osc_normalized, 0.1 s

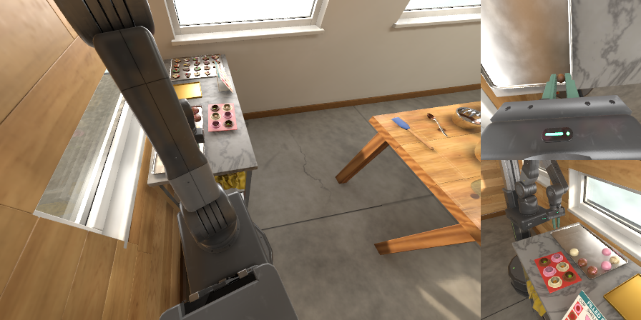R 410 -7 80, 0 0 -100, -22 -98 0, 17. Base. Camera -104 -26 692, 53 -21 -82, -37 -93 0

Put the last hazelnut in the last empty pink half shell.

[0.109, -0.107, 0.003, 0.000, 0.000, 0.000, 0.75, 0.000, 0.000, 0.000]
